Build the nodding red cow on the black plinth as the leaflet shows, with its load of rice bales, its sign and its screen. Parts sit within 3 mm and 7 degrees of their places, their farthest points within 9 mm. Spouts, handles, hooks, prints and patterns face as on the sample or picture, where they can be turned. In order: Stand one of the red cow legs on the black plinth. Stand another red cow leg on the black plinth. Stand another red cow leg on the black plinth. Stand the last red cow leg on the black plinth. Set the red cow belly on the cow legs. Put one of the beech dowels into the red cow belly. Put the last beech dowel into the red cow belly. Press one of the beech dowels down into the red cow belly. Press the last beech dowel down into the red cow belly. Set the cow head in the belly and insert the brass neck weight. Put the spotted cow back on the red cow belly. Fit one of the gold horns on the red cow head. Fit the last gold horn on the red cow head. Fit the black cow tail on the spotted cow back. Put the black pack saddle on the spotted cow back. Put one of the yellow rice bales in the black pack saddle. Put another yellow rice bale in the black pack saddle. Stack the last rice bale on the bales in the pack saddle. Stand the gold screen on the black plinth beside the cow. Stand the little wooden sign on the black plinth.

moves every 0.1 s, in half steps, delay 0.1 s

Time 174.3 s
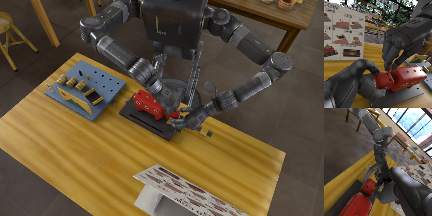C557 R510695374502600501592499460000t515536624i516557625m506545563r490542556l478542551e432649437 L516708373432561540551499586038t515484624i524431625m506431625r490458556l478459551e625679421

hold
R497498502
R495498503 L497498502
L495498503
R496498505
R498498504
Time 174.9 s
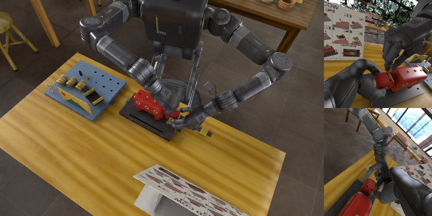C557 R509695374502600501592499460000t515536624i516557625m506545563r490542556l478542551e431649437 L516708373432561540550499586038t515484624i524431625m506431625r490458556l478459551e625679420

hold
hold
R502502506498500501500
R504506507
